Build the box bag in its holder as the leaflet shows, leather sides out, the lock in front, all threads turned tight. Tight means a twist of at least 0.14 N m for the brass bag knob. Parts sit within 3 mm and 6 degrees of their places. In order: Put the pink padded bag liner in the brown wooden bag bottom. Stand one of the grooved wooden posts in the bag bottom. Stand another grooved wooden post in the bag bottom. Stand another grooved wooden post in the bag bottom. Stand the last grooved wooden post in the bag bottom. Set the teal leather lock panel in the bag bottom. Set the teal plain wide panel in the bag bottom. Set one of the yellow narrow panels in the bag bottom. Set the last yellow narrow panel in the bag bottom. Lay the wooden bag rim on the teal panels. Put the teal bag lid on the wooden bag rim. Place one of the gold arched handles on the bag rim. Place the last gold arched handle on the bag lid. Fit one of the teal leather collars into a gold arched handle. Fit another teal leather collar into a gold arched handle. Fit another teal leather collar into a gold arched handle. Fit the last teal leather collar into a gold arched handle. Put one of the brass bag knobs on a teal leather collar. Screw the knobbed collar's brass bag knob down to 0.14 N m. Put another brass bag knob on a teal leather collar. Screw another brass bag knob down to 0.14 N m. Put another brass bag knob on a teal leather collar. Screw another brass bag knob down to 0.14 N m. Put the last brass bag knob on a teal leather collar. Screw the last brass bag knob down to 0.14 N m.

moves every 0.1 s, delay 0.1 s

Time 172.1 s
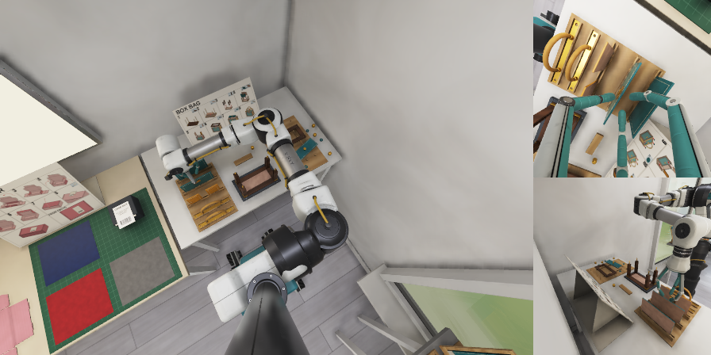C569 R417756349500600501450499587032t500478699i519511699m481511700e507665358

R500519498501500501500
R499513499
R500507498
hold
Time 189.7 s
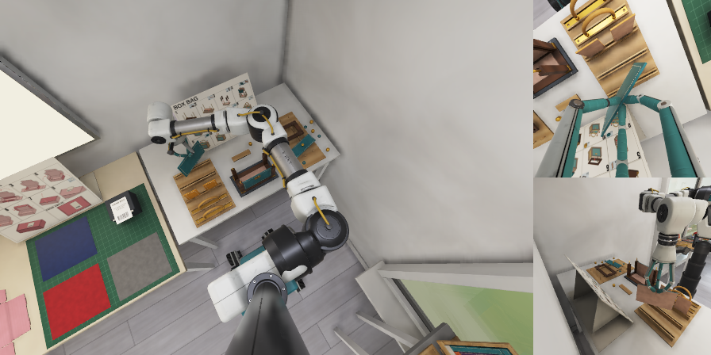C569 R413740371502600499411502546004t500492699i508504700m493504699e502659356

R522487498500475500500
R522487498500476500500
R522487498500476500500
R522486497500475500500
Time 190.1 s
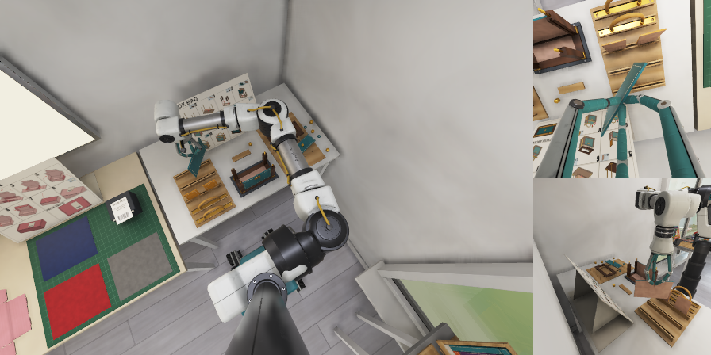C569 R421737371502600500402502519004t500492699i508504700m492504699e510656360

R522486497500475500500
R522485498500475500500e523491507
R522485498499475499500e522490505
R521484498499475499500
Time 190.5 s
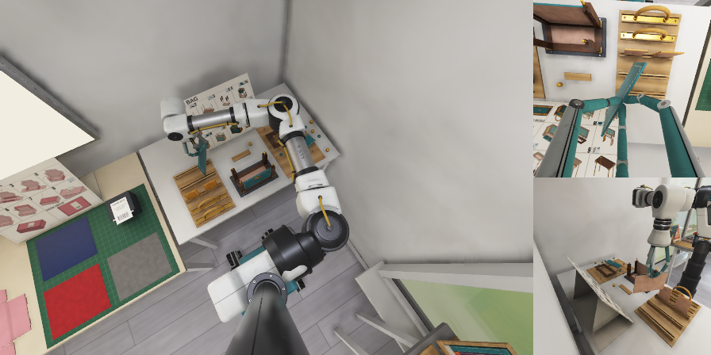C569 R428731371501600501401501490004t500492699i508504700m492504699e518653362

R521483498499475500500
R521485497500475500500
R521485497500475500500
R521484498500475500500
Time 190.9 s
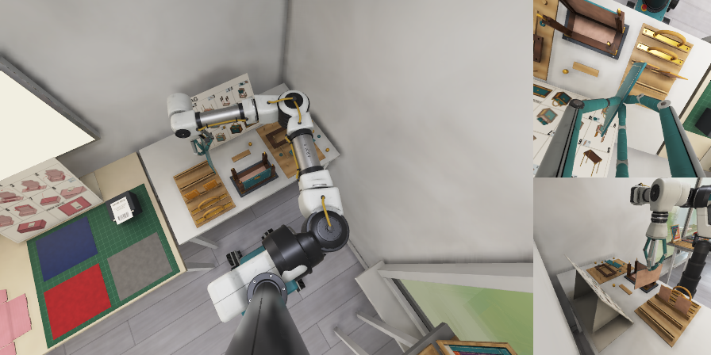C569 R435728371501600500408501462004t500492699i508504700m492504699e525651364

R521484498500475500500
R521485498500475500500
R522486498500476500500e523493501
R523490497500476500500e525493501
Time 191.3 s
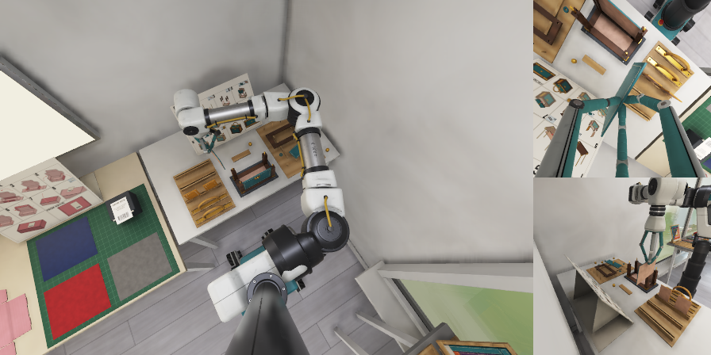C569 R442723370501600501423501437004t500492699i508504700m492504699e532649365

R524494497500475500500
R525496497500475499500
R525499498499475499500
R525500498499475499500
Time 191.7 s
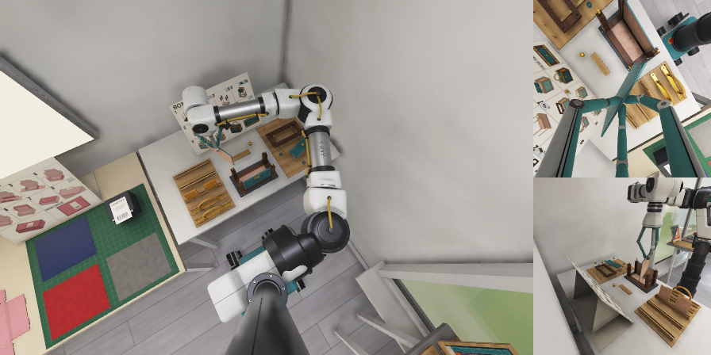C569 R450719370500600501444501417004t500492699i508504700m492504699e540646365

R525500498499475500500
R525499497500475500500
R526499498500475500500
R526499498500475500500
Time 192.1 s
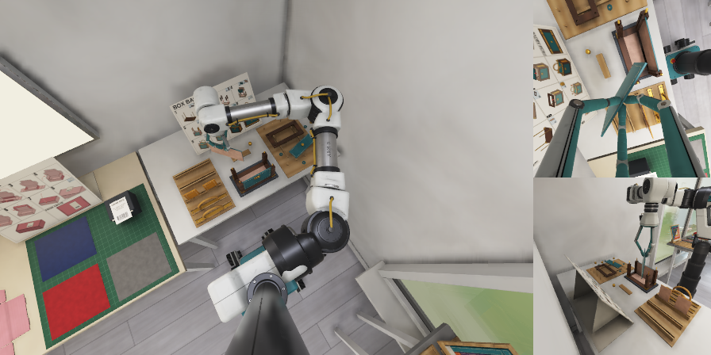C569 R458720370500600500470500405004t500492699i508504700m493504699e549647365

R525500498500475500500
R525500498500475500500e526501496
R525500498500475500500e527500495
R525500498500475500500e528499494
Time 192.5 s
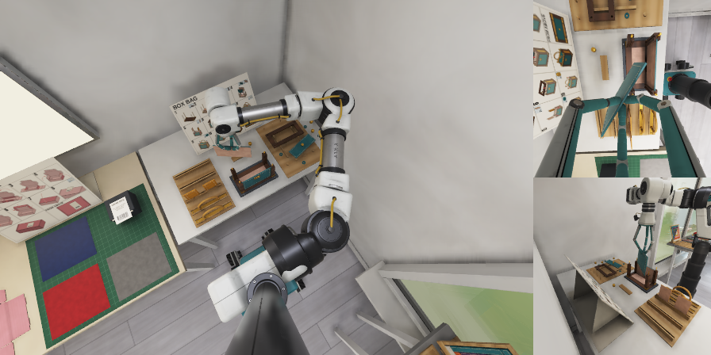C569 R467721370500600500498500400004t500492699i508504700m493504699e557649364

R525501497500475500500
R525502497500475499500
R525502498499476499500
R523505497499476499500
